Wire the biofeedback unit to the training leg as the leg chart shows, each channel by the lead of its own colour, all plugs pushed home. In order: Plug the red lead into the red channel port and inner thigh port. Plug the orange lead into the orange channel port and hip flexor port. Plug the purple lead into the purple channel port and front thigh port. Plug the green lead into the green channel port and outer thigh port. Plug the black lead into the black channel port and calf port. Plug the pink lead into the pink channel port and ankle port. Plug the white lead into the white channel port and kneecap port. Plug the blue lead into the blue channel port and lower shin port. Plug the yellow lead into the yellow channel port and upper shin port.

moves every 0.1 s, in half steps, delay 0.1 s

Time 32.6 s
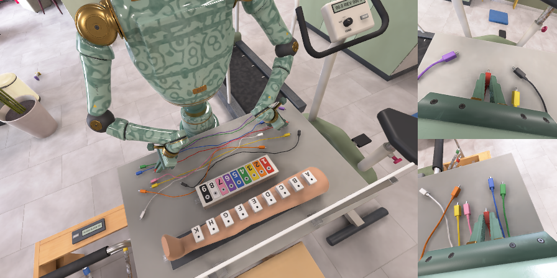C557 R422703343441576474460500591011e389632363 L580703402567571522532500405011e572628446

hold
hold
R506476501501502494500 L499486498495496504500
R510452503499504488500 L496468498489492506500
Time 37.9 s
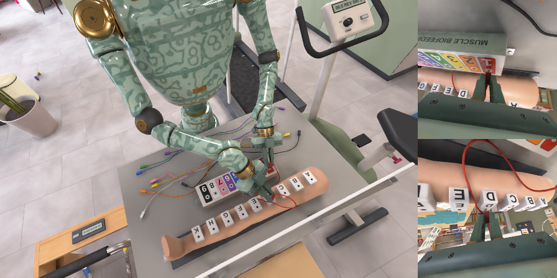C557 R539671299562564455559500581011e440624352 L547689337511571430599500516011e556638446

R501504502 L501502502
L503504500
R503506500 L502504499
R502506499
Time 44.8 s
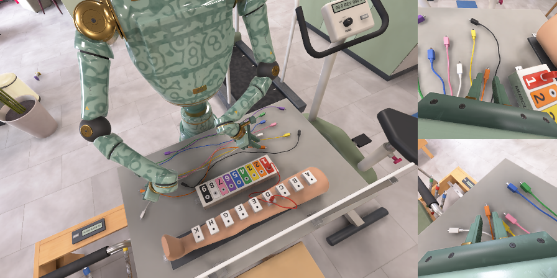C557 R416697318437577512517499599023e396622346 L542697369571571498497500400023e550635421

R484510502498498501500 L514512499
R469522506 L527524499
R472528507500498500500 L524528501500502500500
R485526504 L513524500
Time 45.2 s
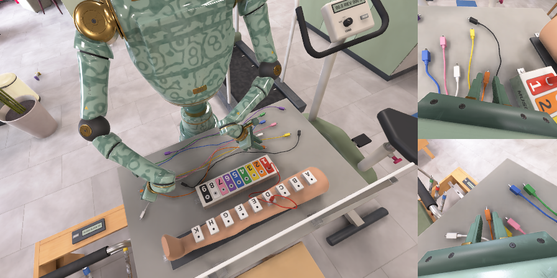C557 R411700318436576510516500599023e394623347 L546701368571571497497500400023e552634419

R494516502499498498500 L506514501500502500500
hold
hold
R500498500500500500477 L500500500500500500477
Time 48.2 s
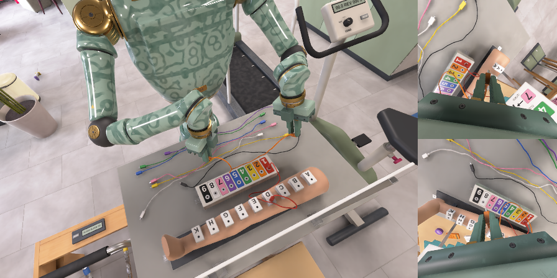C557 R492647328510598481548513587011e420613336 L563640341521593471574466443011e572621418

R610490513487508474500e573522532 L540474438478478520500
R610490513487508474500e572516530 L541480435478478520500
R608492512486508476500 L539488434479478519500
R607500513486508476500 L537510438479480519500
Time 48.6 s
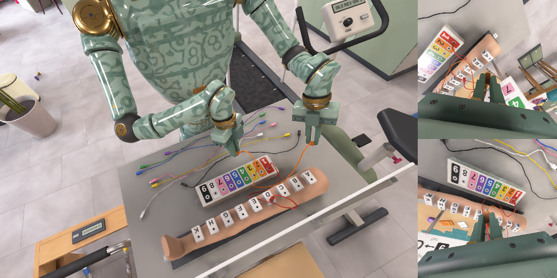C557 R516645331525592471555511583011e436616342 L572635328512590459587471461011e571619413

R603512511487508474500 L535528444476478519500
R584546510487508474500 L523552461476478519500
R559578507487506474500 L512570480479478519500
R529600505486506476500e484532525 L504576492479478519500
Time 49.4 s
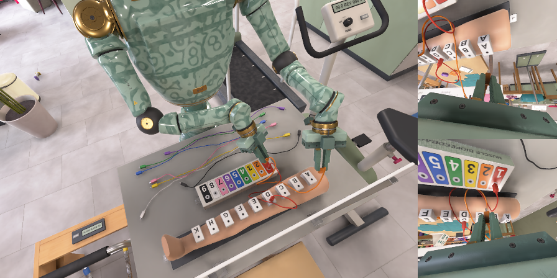C557 R539672333550572451568503574011e439626355 L579657317505576435600492498011e563630423

R494560499490504485500 L500536503487486513500
R494534499495502491500 L498520501493492508500
R496514501
hold
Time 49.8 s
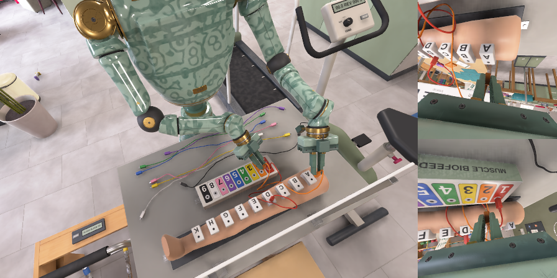C557 R538683333555564447570500572011e438629359 L579664317505571430600501507011e560632426

hold
hold
hold
R499514498 L498512501
R499528498 L496524501
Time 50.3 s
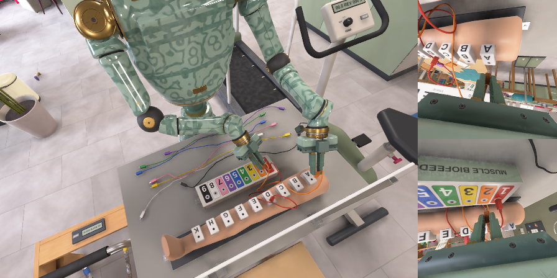C557 R538684333555564447570500572011e439629359 L578664317505571430600500507011e560632426

R498528501 L496524501
R500518503 L498518501
R500516503 L501516502
R500516500e507498499 L501516502
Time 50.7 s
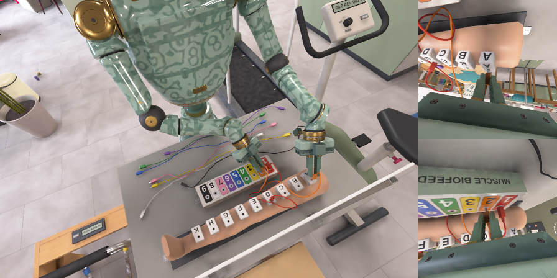C557 R538688333556563446570500572011e440630361 L578669317505570429600500507011e559633426

R499516498e506496498 L501514502
R499516498e504498499
hold
L500514500503500500500
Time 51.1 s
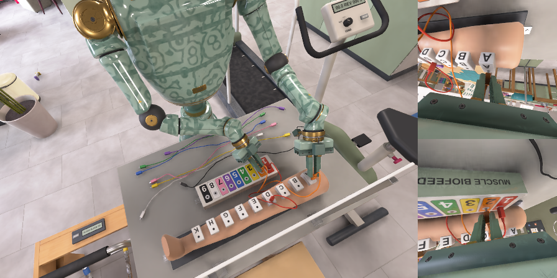C557 R538688333556563446570500572011e440629360 L578669317505570428600500507011e559633426

hold
hold
R500506500 L500526500
R500496500 L502536499
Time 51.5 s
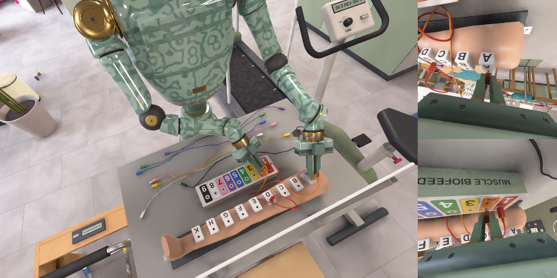C557 R538688333556563446570500572011e440629360 L578669317505569428600500507011e559633427

R500494500 L501536502
R498496501
R498512497
R500520497
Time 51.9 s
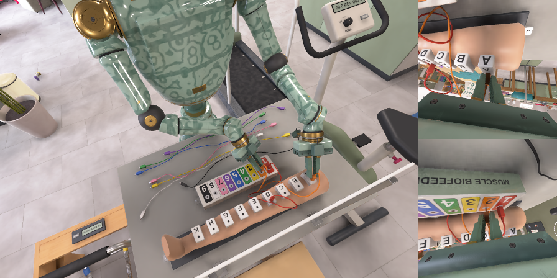C557 R538688334555564447569500572011e439629360 L578671317505568427600500507011e559633427

R502518499
hold
hold
R499528498
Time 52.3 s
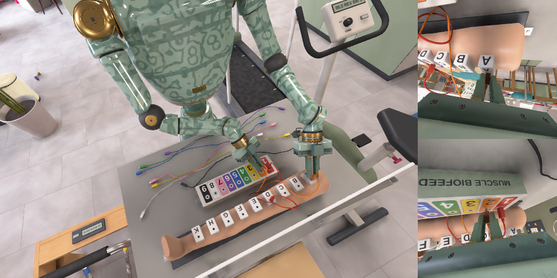C557 R538688333556563446570500572011e440630361 L578671317505568427600500507011e559633427

R500538500 L500524500
R499536498 L500514500
L500502503
L500498503
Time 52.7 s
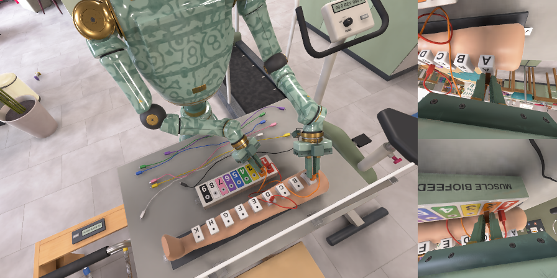C557 R538690333556562445570500572011e440630362 L578671317505570428600500507011e559633426

hold
hold
R499514498 L500500503501500502512
R498502501
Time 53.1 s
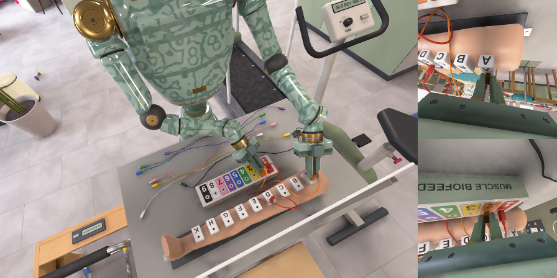C557 R538690333556563446570500572011e440630361 L578671317505570429600500507013e559633426

R498500501
hold
hold
hold
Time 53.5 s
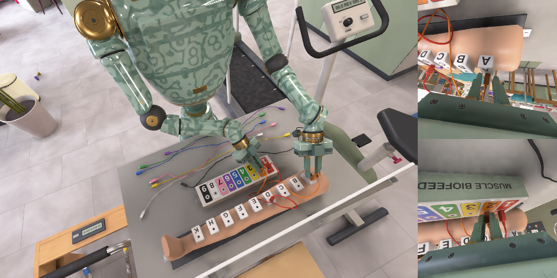C557 R538690333555564447570500572011e440630361 L578671317505571429600500507023e559633427

hold
hold
hold
hold
R498500501500500500512 L498486504505506493500
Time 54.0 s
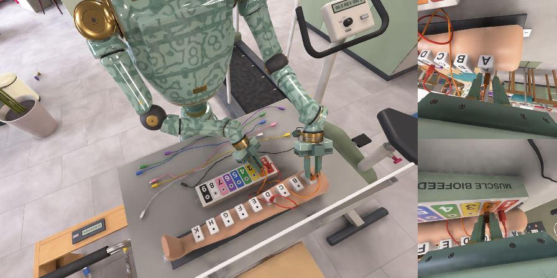C557 R538690333555564447570500572011e440630361 L578671317505571429600500507023e559633427

R498498501501500502514 L496470511510514487500
R498484504501498504500 L495458519514520482500
R498468507501496507500e494492479 L492456529516524478500
R493454511502490516500 L493458546516526475500
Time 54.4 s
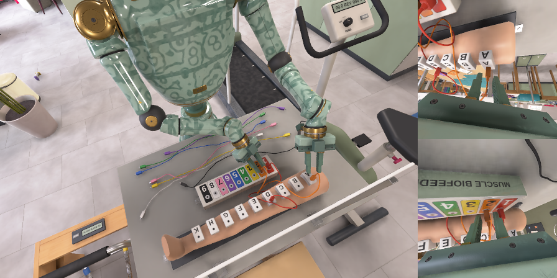C557 R537686334554567448568502573025e439629359 L577662322506577436599485491023e563631427

R488446514506486523500 L492468565519526475500
R475440520507484525500 L494484576519526475500
R457440526505482526500 L497500581519526475500e524494553
R438456528505482526500 L499512582519526475500
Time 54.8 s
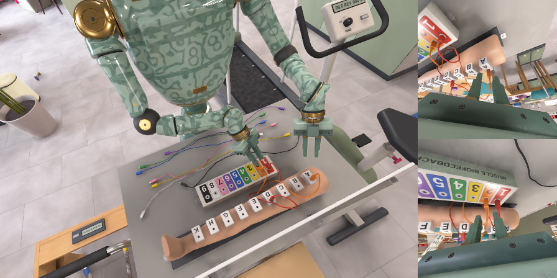C557 R532675338547577456559510580025e435626353 L576659336509583444592472473023e570629437

R427476527505484526500e456492476 L499518582519526475500
R419494526505484526500e453494479 L499520582519526475500
R416502525505484526500 L499520582519526475500
R416508525507484528500 L499520582517526476500
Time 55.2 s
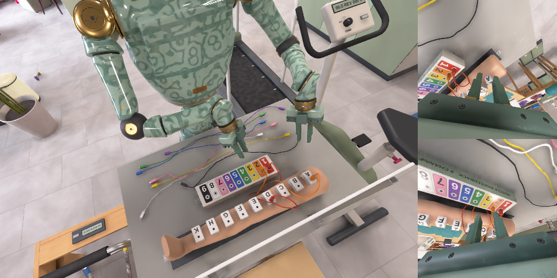C557 R513672344535587466544517588025e425625348 L576663355516588454576460449023e574626450

R416508525507484528500 L499518582517526476500
R416508525507484528500 L499518582519526475500
R415508524505484526500 L499518582519526475500
R415508524505484526500e459490487 L500518581519526475500
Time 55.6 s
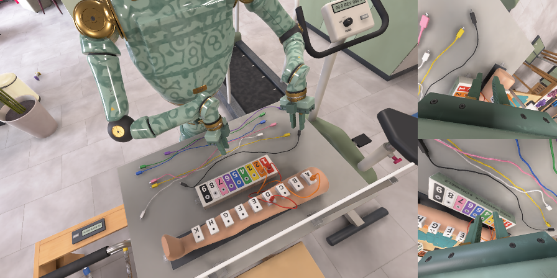C557 R495673350522594473529520593025e415625347 L576666373524589462557456431023e579620463

R415510524507484528500 L499520582519524475500
R415508524507484528500 L500520581519524475500
R416508525507484528500 L500518581517526476500
R416508525507484528500 L500518581517526476500
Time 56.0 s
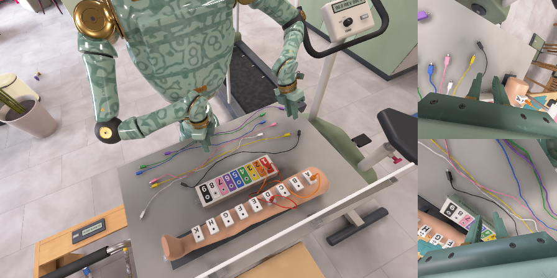C557 R480675354508597478515521597025e407623344 L576670388532589468537457418023e582612474

R416510525505484526500 L500516581519524475500
R415510524505484526500 L500518581519524475500
R413508525507484528500 L500518581517524476500
R416508525507484528500 L500518581517524476500
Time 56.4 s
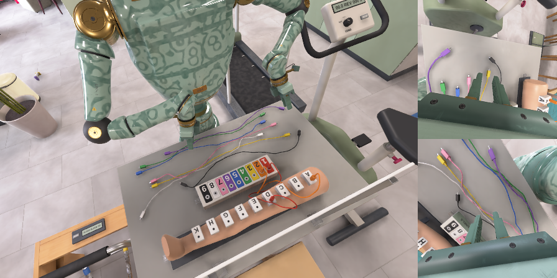C557 R460676360490598482498517598025e399620344 L576674408544586473511465407023e585603481

R416510525507484528500 L499520580519524475500
R416516525505484526500 L499528577519524475500
R419524523505484526500 L502538570519524475500
R432542520507484528500 L502552557517526476500
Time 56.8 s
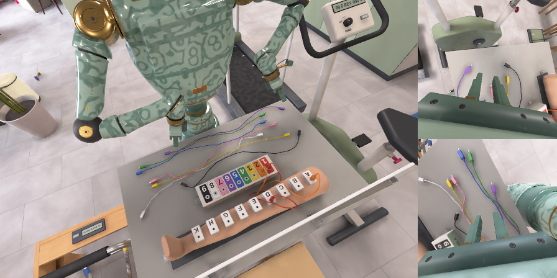C557 R442681365474595484483512598025e392619344 L576681424554580475487478403023e584599486

R448558515507484528500 L501562543517526476500
R469562509505484526500 L501562524517524474500
R485558504504484525500 L500556510516524475500
R496548501504486522500 L500544503515522480500
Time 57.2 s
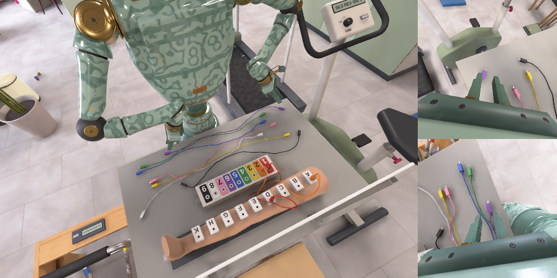C557 R436693366457589483470503595025e395623348 L576694428563573473467494406023e578608488

R498536501504490518500 L498534501512516486500
R501520502502494509500 L498520501505508491500
L498506501
R500500500
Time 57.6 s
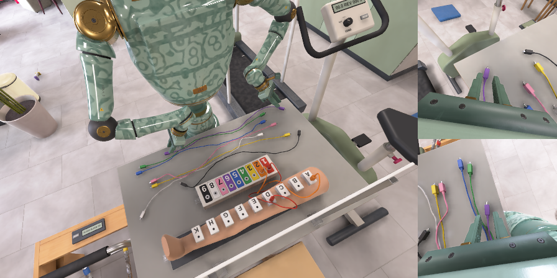C557 R437697367453586483466500594025e400626349 L575697428565570472461500408023e575612487

hold
hold
hold
R485512497500502500500 L516512495500502500500
R472524494500504500500 L530526489500504500500
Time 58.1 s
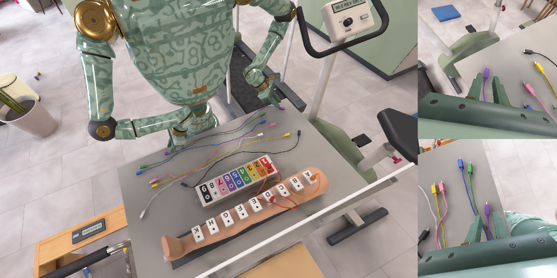C557 R436697366453587483466500594025e399626350 L576697428565571472461500408023e575612486

R476528496500504500500 L527530489501506502500
R488524497500504500500 L513526494
R494516499 L506514501500502500500
L501504502
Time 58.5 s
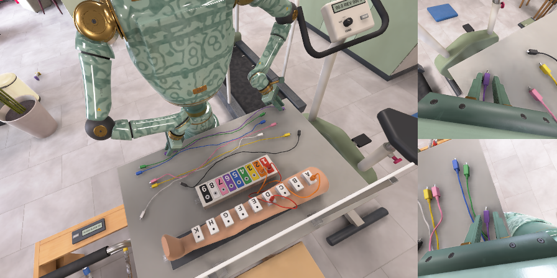C557 R432703365452586484469500595025e396626351 L581703427564571471458500409023e576613484

hold
R500498500500500500475 L499500498500500500477
hold
hold
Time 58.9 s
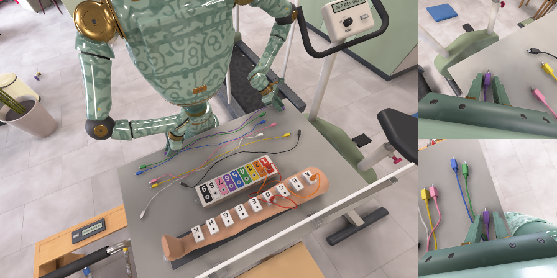C557 R432703365452586484469500595012e396626351 L580703427564571471458500409011e575613484

R500500500
hold
hold
R503484500499502496500 L498480501497496505500
R507466502497506490500 L494458502493492511500
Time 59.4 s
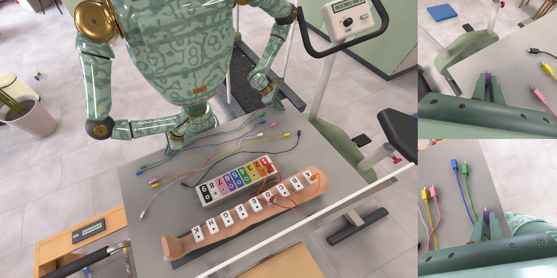C557 R432702365453587484470501595011e396626351 L580702426564571470459499409011e576612485

R508452501495510484500 L489438499490484516500
R512444499494512479500 L487424490486478518500
R519432492494514477500 L485416474484476522500
R529426488493516475500 L484416457484476525500
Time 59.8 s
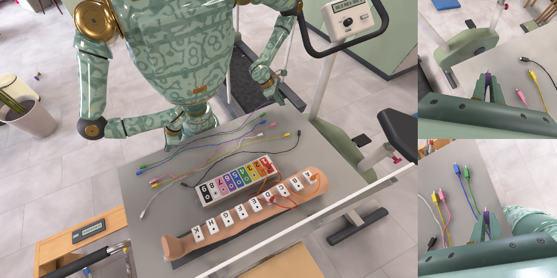C557 R435690365465592484479509597011e389621348 L578687424557577472474485405011e582602486

R535426480491516476500 L485422438484476525500
R539428475491514476500 L486428427484476522500
R544432468493514475500 L485432423484474522500
R547436466493514475500 L485434423483476524500
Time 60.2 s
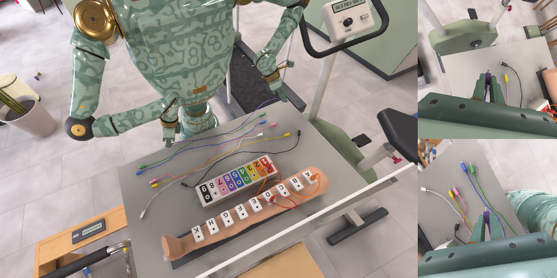C557 R443675360481597482492517598011e387615343 L575671409548583473496471404011e585602483

R548438465493516475500 L485434423483476524500
R550438463493516475500 L487436421483476524500
R550438463491514476500e508484484 L485436420483476524500
R550438463491514476500 L484436421486476524500
